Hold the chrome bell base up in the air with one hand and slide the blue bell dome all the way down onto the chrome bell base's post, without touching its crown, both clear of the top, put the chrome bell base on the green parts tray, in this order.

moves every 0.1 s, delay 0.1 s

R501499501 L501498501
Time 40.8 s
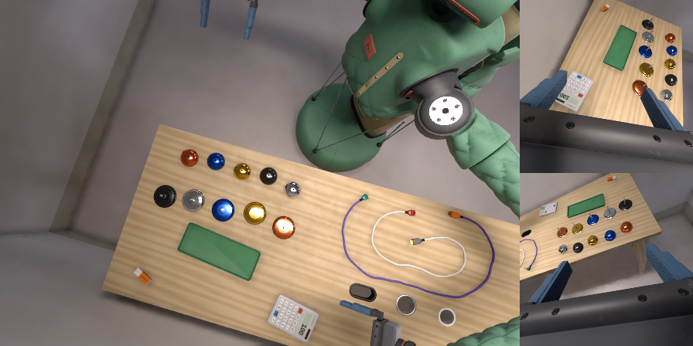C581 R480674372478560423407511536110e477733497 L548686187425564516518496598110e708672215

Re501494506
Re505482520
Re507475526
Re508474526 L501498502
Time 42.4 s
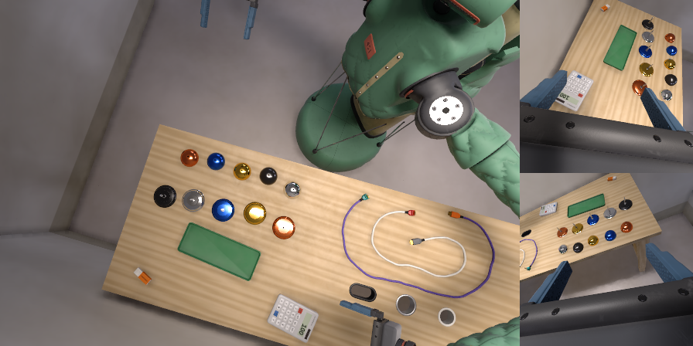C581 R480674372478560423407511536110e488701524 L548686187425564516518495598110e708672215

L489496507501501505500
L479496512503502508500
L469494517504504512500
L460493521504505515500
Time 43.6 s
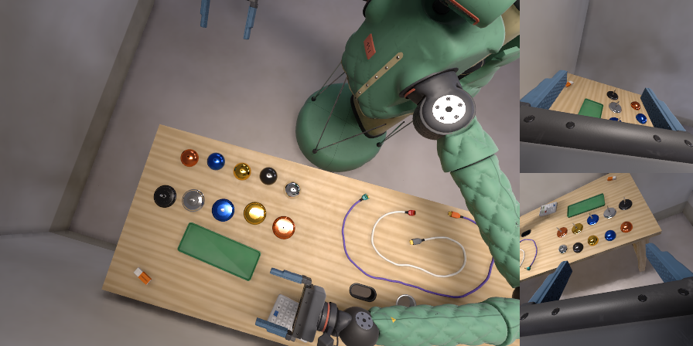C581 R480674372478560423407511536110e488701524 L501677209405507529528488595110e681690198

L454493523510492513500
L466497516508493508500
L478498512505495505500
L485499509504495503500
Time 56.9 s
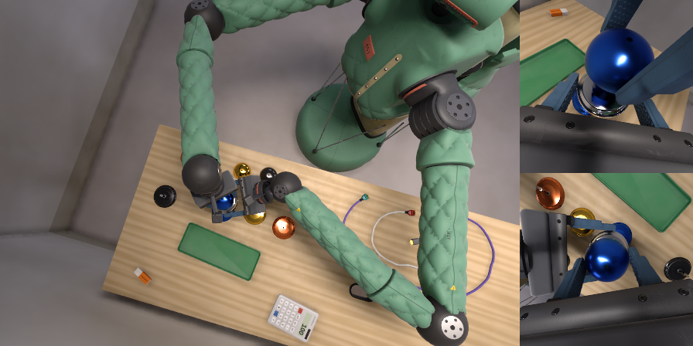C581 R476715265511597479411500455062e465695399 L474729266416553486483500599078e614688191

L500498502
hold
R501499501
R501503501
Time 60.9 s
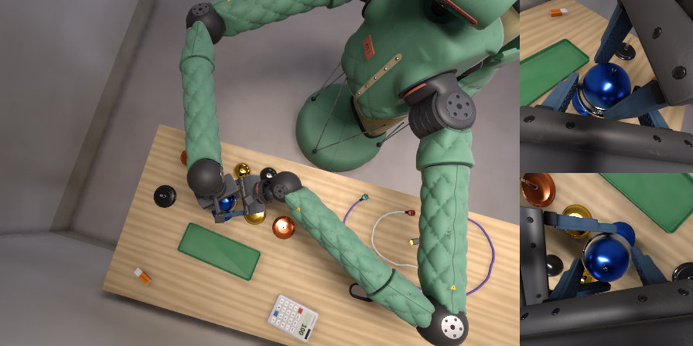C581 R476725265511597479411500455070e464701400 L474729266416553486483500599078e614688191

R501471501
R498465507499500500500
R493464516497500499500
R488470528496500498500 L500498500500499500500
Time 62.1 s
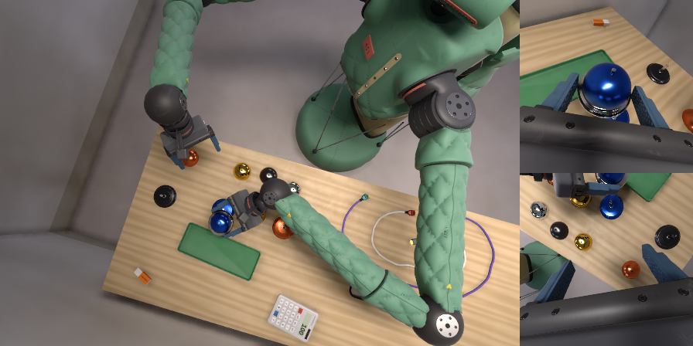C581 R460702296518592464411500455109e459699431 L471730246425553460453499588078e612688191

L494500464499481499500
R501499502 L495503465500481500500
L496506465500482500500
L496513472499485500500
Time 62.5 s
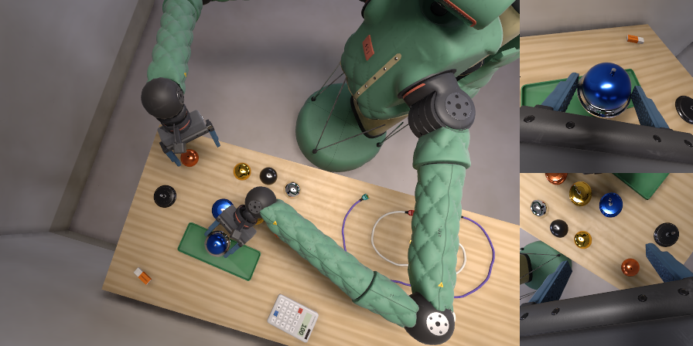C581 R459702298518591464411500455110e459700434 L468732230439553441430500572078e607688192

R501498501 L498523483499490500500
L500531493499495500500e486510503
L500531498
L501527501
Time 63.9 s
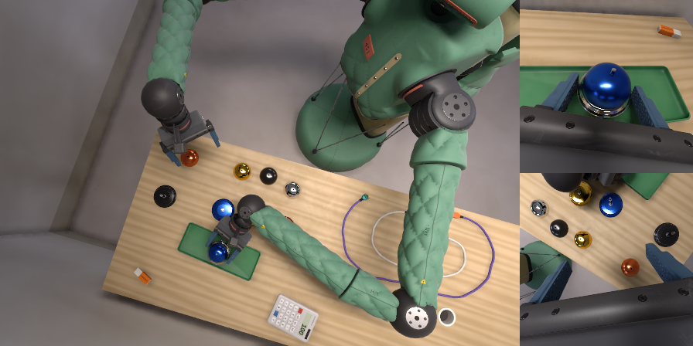C581 R459701298518591464411500455110e458700434 L467752223447553434422500562078e600695193

L501504501
L501502501
L500500501
L501500501
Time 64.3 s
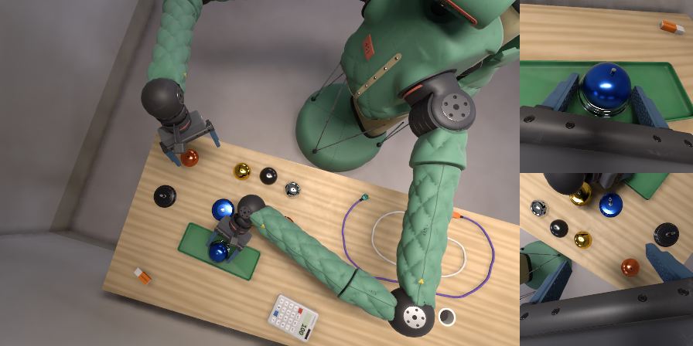C581 R459702297518591464411500455110e459700434 L467755223447553434422500562078e600696193

hold
L501500501500500500500
hold
hold
L501498501
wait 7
L501498501500500500510
L501498501500500500508
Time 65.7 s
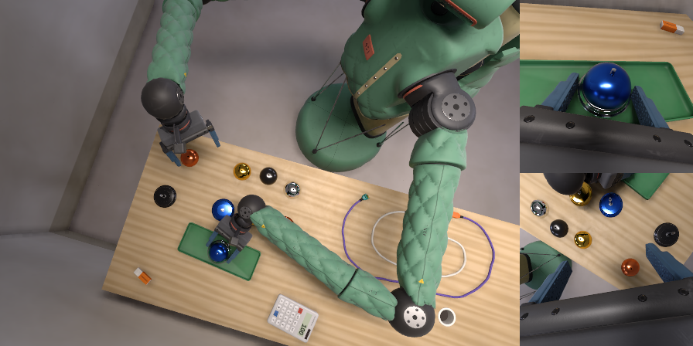C581 R459701297518591464411500455110e459700434 L467755223447553434422500562078e600696193

hold
hold
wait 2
L500497502
L501493502
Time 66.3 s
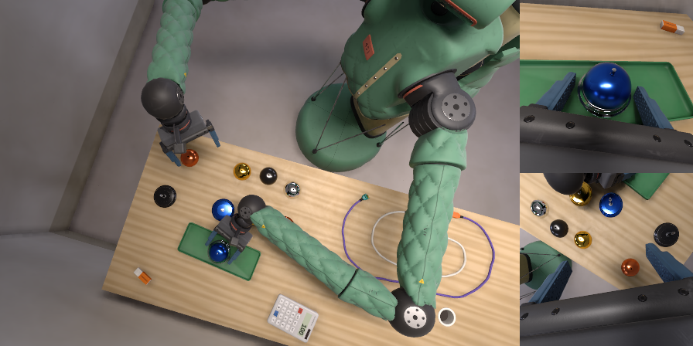C581 R459701297518591464411500455110e459700434 L467755223447553434422500562086e600696193

L502487504
L505477507
L509467511
L515460518
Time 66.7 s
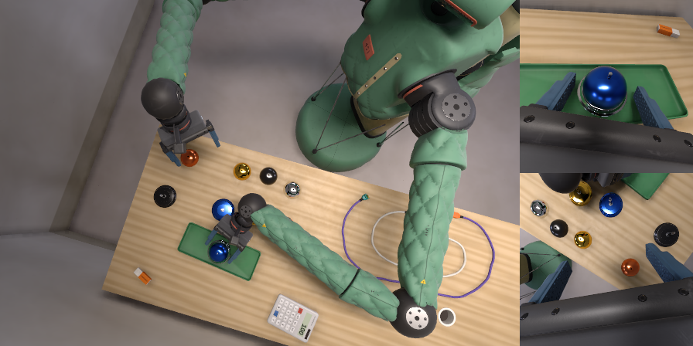C581 R459702297518591464411500455110e458700434 L468750224447553434422500563086e601695193

L518460523500500500524
L518463523e497487502
L515469519
L511478514
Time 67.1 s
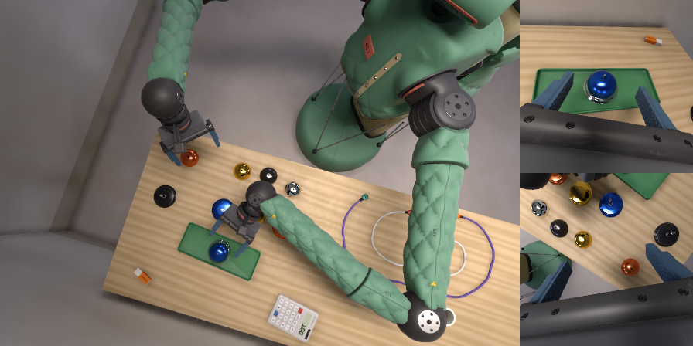C581 R459701298518591464411500455110e459699434 L475734233447553434422500563103e603690193

L507487509
hold
hold
L501498501
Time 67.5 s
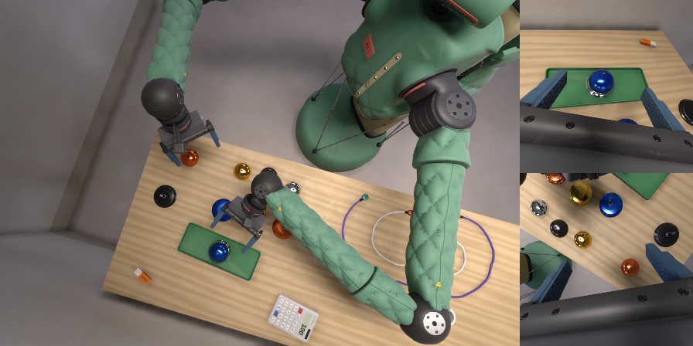C581 R459702297518591464411500455110e458699434 L478728237447553434422500563110e604687193

hold
hold
hold
hold
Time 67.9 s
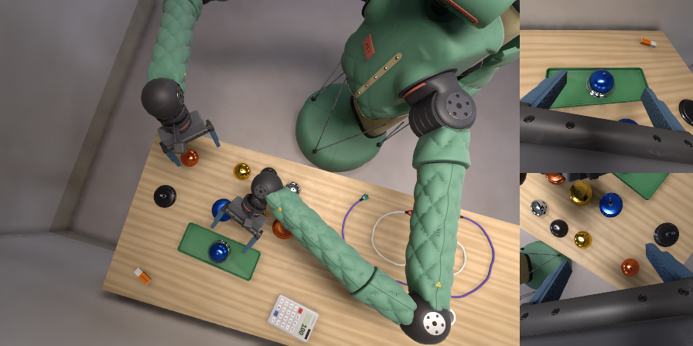C581 R459701297518591464411500455110e459699434 L478728237447553434422500563110e604687193

hold
hold
hold
hold
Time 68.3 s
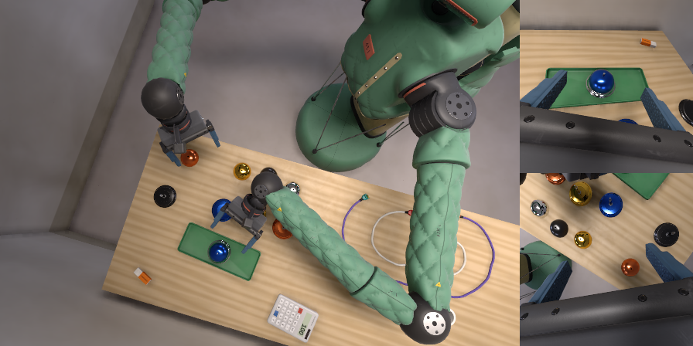C581 R459701298518591464411500455110e459699434 L478728237447553434422500563110e604687193

done
